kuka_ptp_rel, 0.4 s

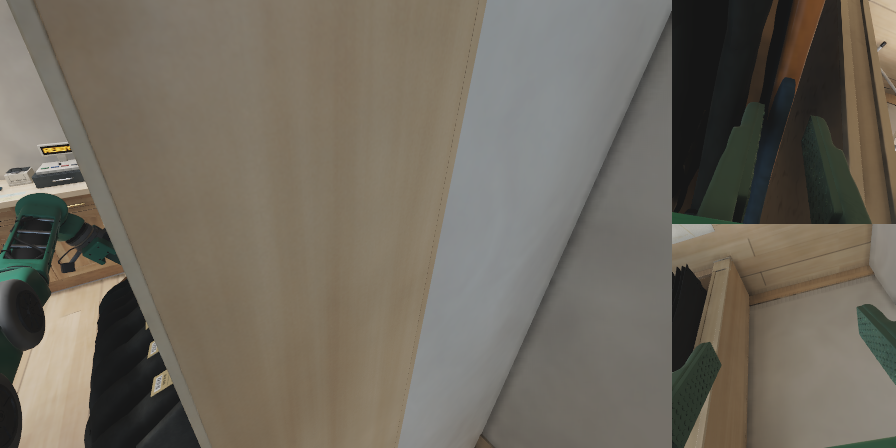R joints 3 -46 82 95 55 -140 52, 410 -250 1301, 38 0 -93, 0 100 0, 104. L joints 89 77 1 18 66 -109 -46, 134 959 1289, 52 9 -85, -13 99 3, 29. Torso joints 544. Base. Head 57 29. Camera 249 76 1795, 47 74 -48, 84 -54 0

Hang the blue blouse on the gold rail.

R: PTP_REL {A1 0.02, A2 0.60, A3 -1.40, A4 0.72, A5 -0.12, A6 0.16, A7 -0.15}
L: PTP_REL {A1 2.45, A2 -8.34, A3 9.99, A4 5.76, A5 7.54, A6 -10.95, A7 8.10}
L: GRIP(68.5)
SET_torso({t1 3.5})
